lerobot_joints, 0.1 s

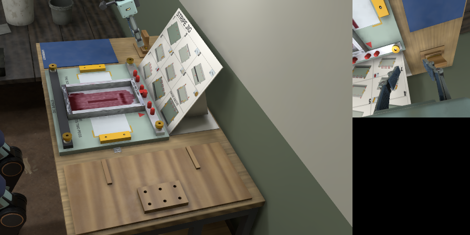R joints -28 44 -7 84 -6 33 27, 656 223 133, 35 0 -94, -1 100 0, 76. Torso joints 392. Base. Camera 251 -1200 943, 31 71 -63, 94 -31 12
{"j1.pos": -27.8, "j2.pos": 44.2, "j3.pos": -7.2, "j4.pos": 83.8, "j5.pos": -5.6, "j6.pos": 33.2, "j7.pos": 27.2, "grip.pos": 55, "t1.pos": 392.1, "forward.pos": 0.0, "left.pos": 0.0, "turn_left.pos": 0.0}

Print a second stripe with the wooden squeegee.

{"j1.pos": -33.1, "j2.pos": 49.2, "j3.pos": -10.0, "j4.pos": 75.0, "j5.pos": -6.8, "j6.pos": 34.3, "j7.pos": 32.5, "grip.pos": 55, "t1.pos": 392.1, "forward.pos": 0.0, "left.pos": -0.2, "turn_left.pos": 0.0}
